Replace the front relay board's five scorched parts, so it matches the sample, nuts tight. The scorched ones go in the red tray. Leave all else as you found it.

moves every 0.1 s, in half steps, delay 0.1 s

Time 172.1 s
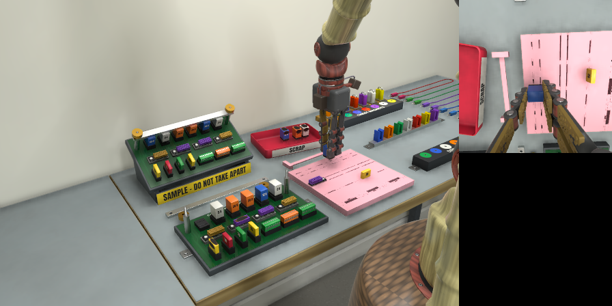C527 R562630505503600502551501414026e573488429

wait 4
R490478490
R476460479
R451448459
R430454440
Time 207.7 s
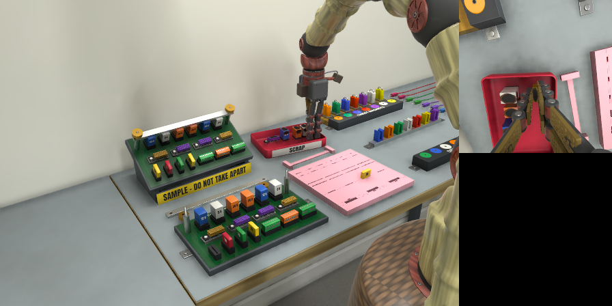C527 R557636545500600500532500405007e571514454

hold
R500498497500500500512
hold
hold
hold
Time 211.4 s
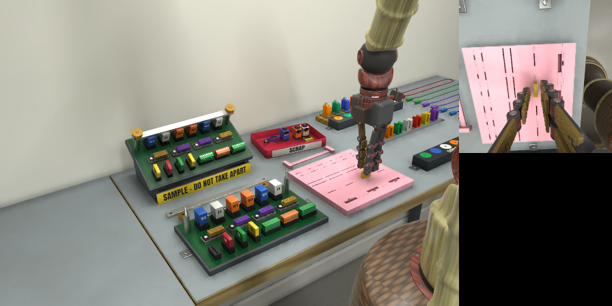C527 R582632483500600500550500414019e584481418

R500514497
hold
hold
hold
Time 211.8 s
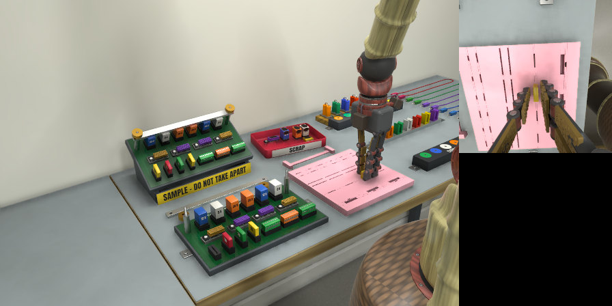C527 R582636483500600500550500414019e583483421

hold
R498498499500500500480
hold
hold
hold
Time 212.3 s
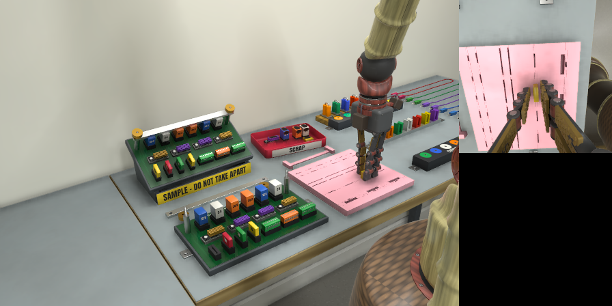C527 R582636484500600500550500414019e583483421

hold
hold
hold
hold
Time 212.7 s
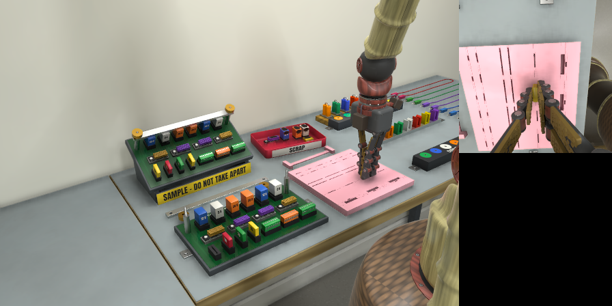C527 R582636484500600500550500414008e583483421

hold
R500496497
hold
hold
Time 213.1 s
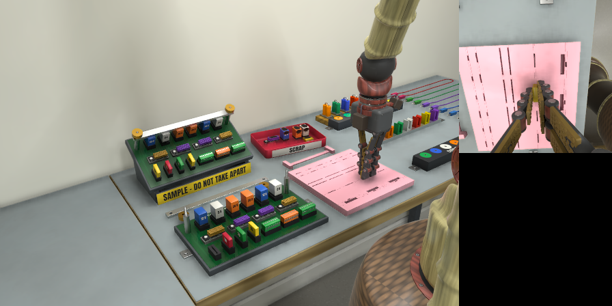C527 R582636484500600500550500414008e583483421

R500488497
R500474497
R493460492500498500500
R481452482
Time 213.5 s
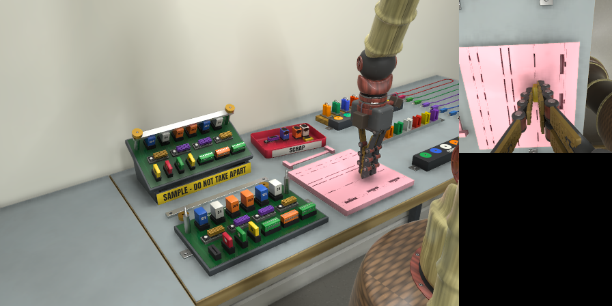C527 R582635484500600500550500414007e583482420

R459452468500492500500
R433456453500484500500
R417462440500474500500
R412468434499464502500
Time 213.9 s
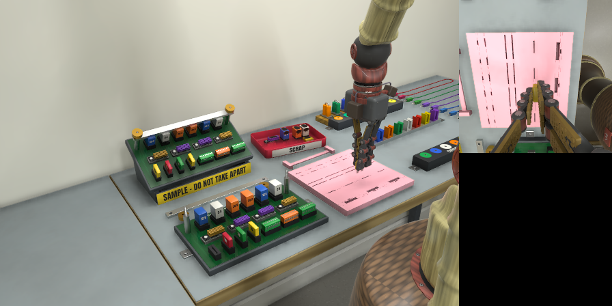C527 R574626478500600500555500417007e580476411

R410474433499456502500
R409480431499450502500
R408482433499448502500
R409484434498448503500
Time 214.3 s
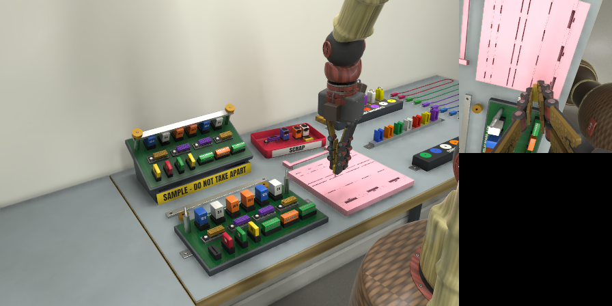C527 R556621465501600501576500435007e574471400

R409486434496448502500
R410488433496448502500
R409488431499448502500
R408490433498448503500
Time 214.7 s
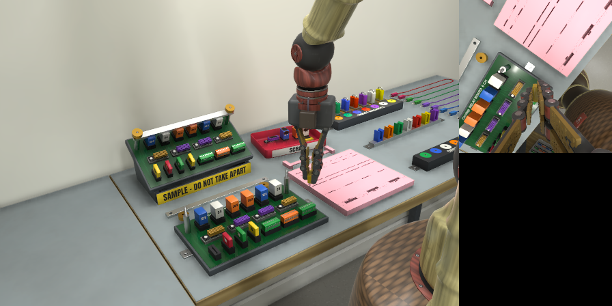C527 R538618452501600500594499466007e568469392

R409492431498448503500
R409496434498448503500
R409498434499448502500
R409500434498448503500
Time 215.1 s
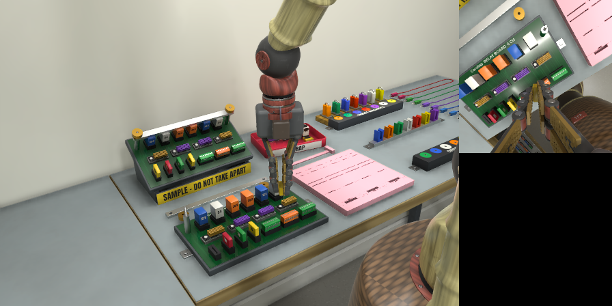C527 R519617439501600501600499502007e562468386

R410502433498450503500
R409506434498452503500
R411510436499460502500
R414518438499468502500
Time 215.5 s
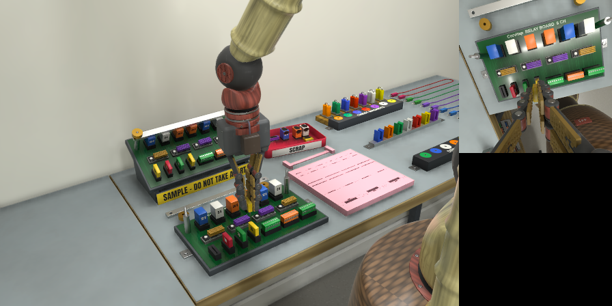C527 R501618425501600501594499535007e554469383

R428526446498480503500
R450538461498488503500
R473540479
R491534493
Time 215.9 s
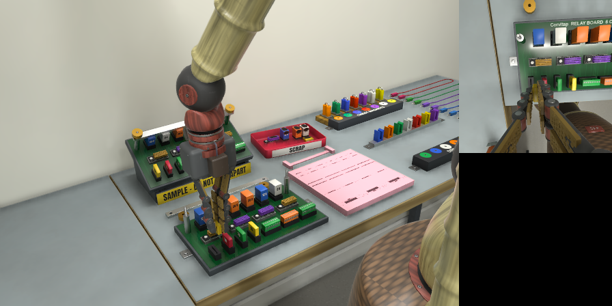C527 R487622415501600501587499549007e544473382

R500522500
hold
hold
hold
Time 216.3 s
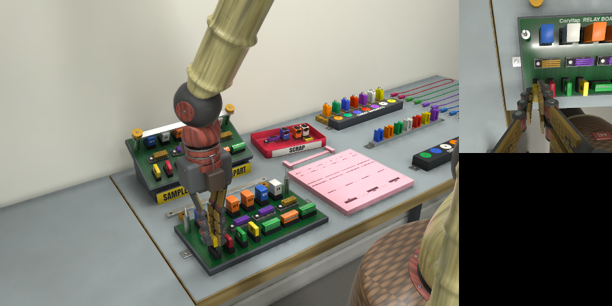C527 R485629414500600500586500551007e540476384

R501498498
hold
hold
R504498501
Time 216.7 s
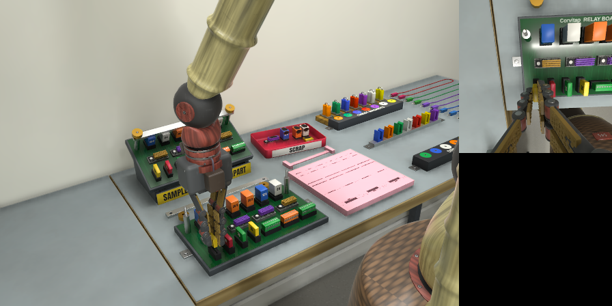C527 R484629414500600500586500551007e540476384

hold
hold
R504496501
hold
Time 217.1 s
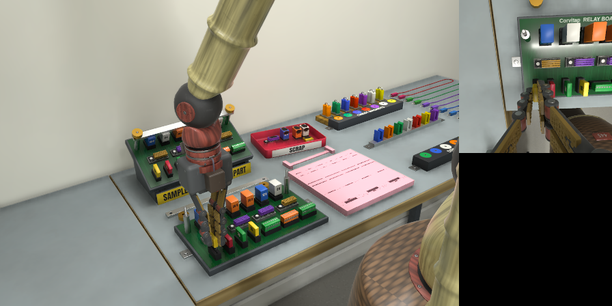C527 R485629414500600500586500551007e540476384

hold
R504498498
R504502498
R504506498
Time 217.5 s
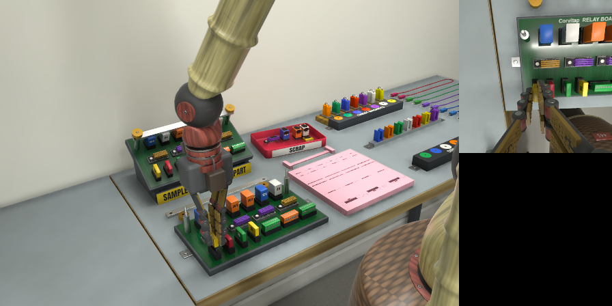C527 R485629414500600500586500551007e540476384

R503510500
R503512500
R504514498
R505518496
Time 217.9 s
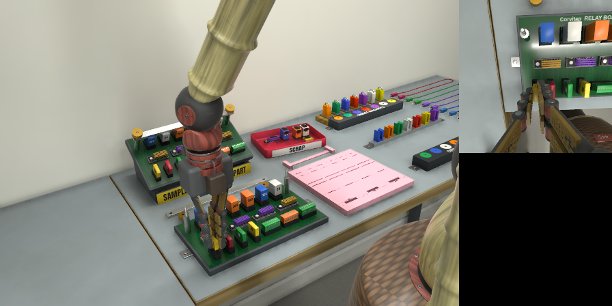C527 R485631414500600500586500551007e539477384

R508520496
R508526496
R509532495
R511534496
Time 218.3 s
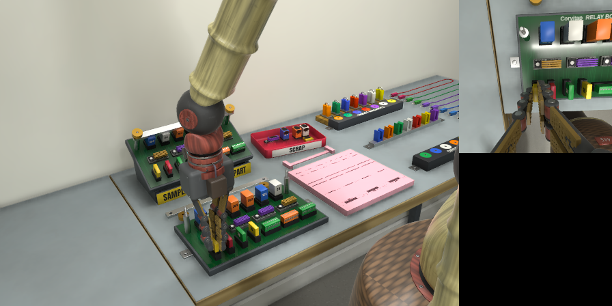C527 R485632414499600501586500551007e538478385

R512536494
hold
hold
R509522495
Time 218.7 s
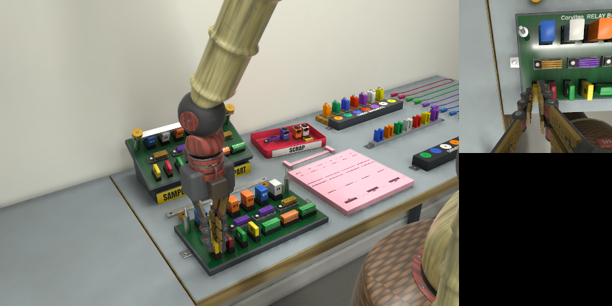C527 R485633414499600501586501551007e538478385

R505510496
R505502496
R504496498
R504494498
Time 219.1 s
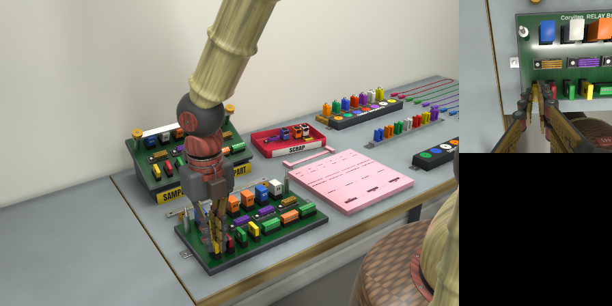C527 R485633414500600501586500550007e538478385

hold
hold
R504494498498500499513
hold
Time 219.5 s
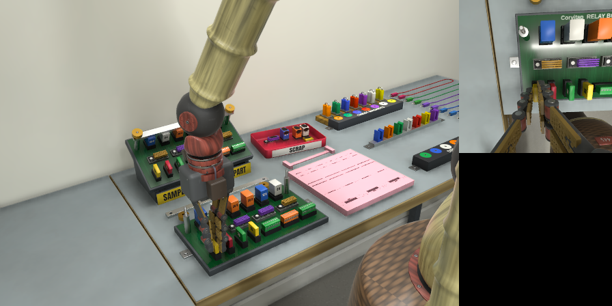C527 R485633414500600501586500551007e538478385

hold
hold
hold
hold
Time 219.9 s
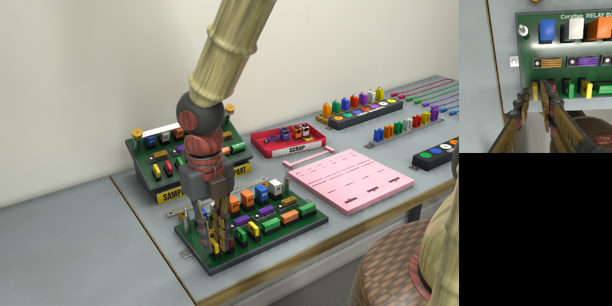C527 R485632414500600500586500551021e539477385

R500484500
R503462500
R503444510500504500500
R505442529500512500500
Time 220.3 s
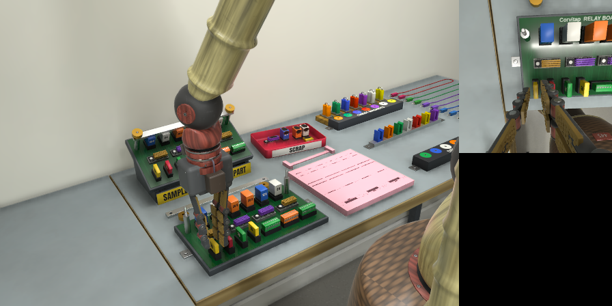C527 R485628414500600500586500550020e540476384

R503452561500532500500
R501466592500560500500
R502482611500582500500
R503492619500592500500
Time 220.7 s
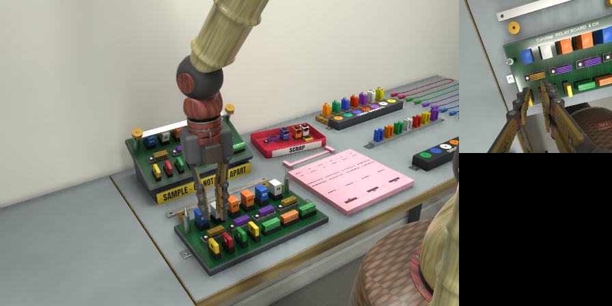C527 R485620427500600500597500524020e544473386

R506502619501596498500
R506512616503598500500
R504520615504598498500
R504530612503598500500
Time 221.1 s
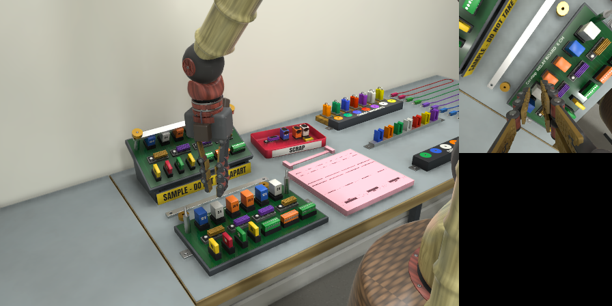C527 R485621451500600499591500458020e542478399

R503542604503588500500
R504554586503570500500
R503556561503544500500
R504548531503520500500
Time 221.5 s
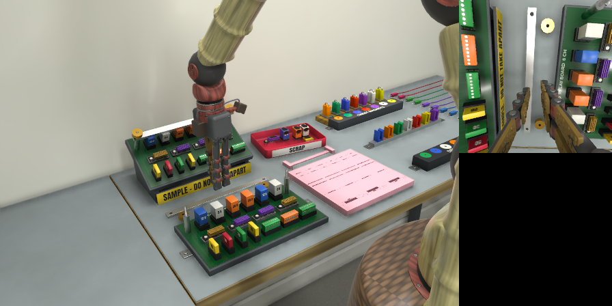C527 R486629470500600499559499419020e537488413

R503530510
R501512498
R501500498502500501500
hold
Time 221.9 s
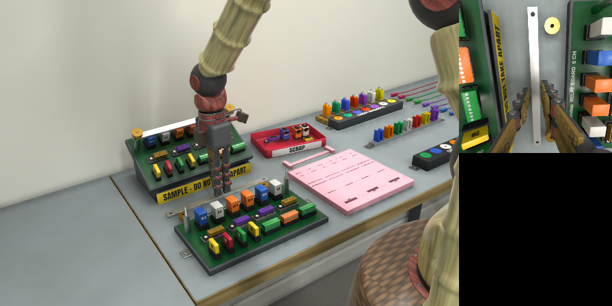C527 R486636474501600500551499414020e535493417

hold
R503498500502500501509
hold
hold
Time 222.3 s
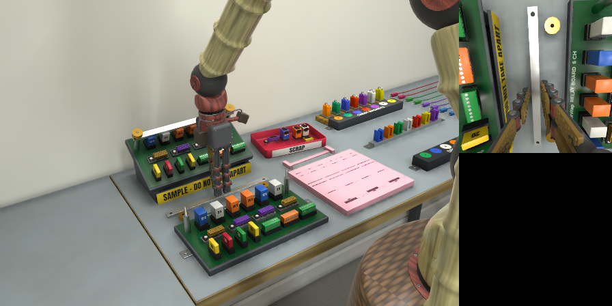C527 R486637474500600500551500414020e535493417

R501496498
hold
hold
R503498500
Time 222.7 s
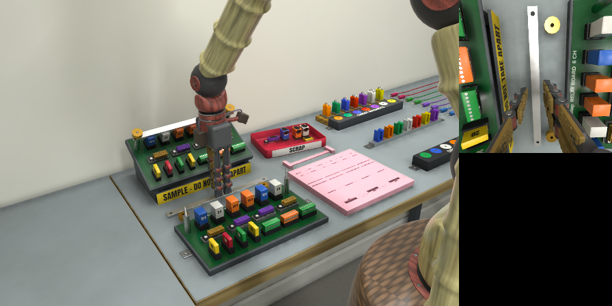C527 R486637474500600500551500414029e535493417

R503506500
R506516499
R506520499
R503516500
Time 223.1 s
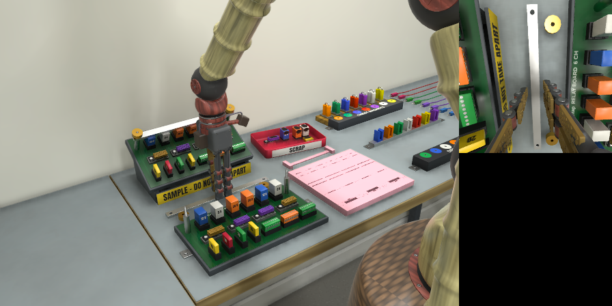C527 R486639474500600500551500414029e534494418

hold
R503502500
hold
R504498498
hold
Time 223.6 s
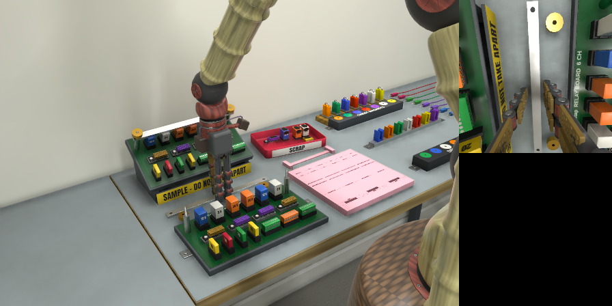C527 R486641474500600500551500414029e534496419

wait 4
R503496500500502500479
hold
hold
hold
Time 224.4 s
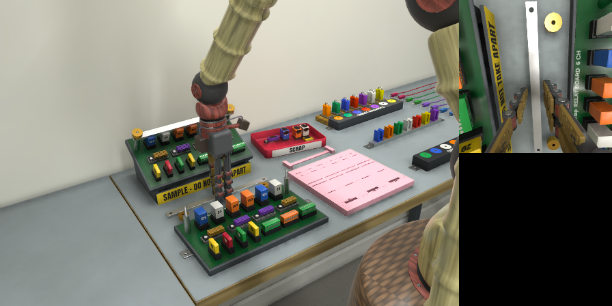C527 R486641474500600500550500413029e534496419

hold
hold
hold
hold
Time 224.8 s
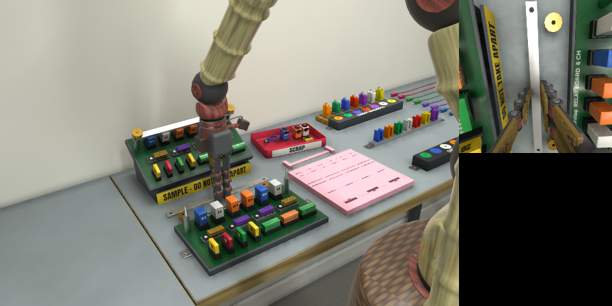C527 R486641474500600500550500413017e534496419

hold
hold
hold
hold
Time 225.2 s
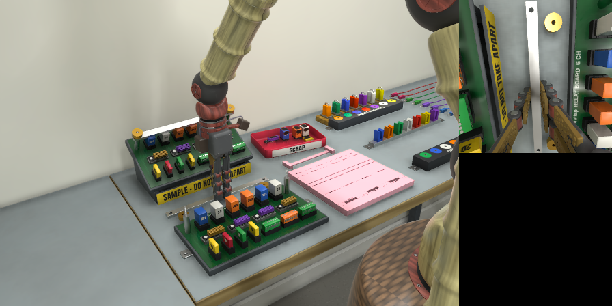C527 R486641474500600500550500413017e534496419

R504486498
R505468496
R507444491
R514422478
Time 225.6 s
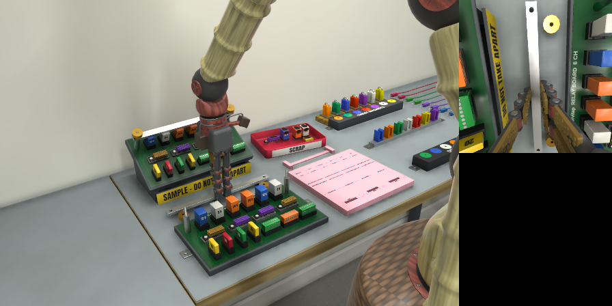C527 R486638474500600500550500413016e535494418

R524414460
R533418445
R539432434
R541446431
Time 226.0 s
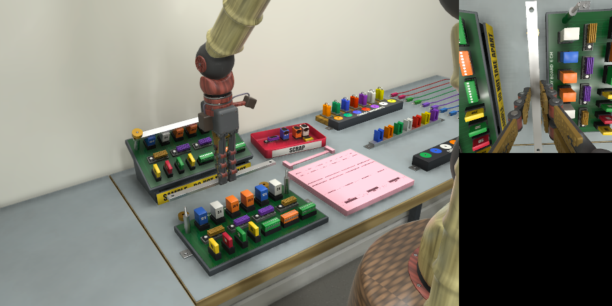C527 R491622465500600501550501413016e542483408

R540462435
R535482446
R524500463
R513512480
